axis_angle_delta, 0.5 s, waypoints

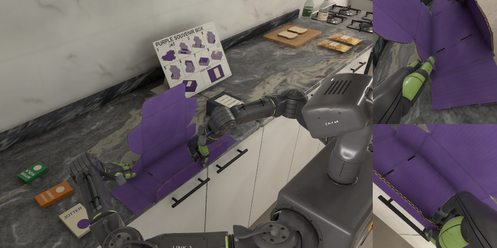R 489 -48 942, -16 -2 -99, 98 15 -16, 0, tips 16 36 123, 21 49 125, 4 48 124, -12 45 120, -28 49 110. L 605 239 929, 6 1 -100, -36 93 -1, 29, tips 55 -104 74, 26 -144 97, 4 -153 102, -17 -145 97, -39 -123 85. Base. Camera -127 659 1759, 57 -59 -57, -72 -70 0

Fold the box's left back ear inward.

right position: -0.2 -0.2 -0.6; rotation: -0.76 -0.07 -0.64 0.9; thumb: -0.1 2.4 -1.0; index: -0.1 -1.8 -0.9; middle: 0.1 -0.4 -0.2; ring: 0.0 -0.1 -0.1; little: 0.0 0.0 0.0
left position: -5.4 -2.5 1.7; rotation: 0.78 0.55 0.31 10.6; gripper: 3.0; thumb: 0.1 0.0 0.0; index: 0.1 0.0 0.0; middle: 0.0 -0.1 0.0; ring: 0.0 0.0 0.0; little: 0.0 0.0 0.0
base: -0.1 0.0 0.0
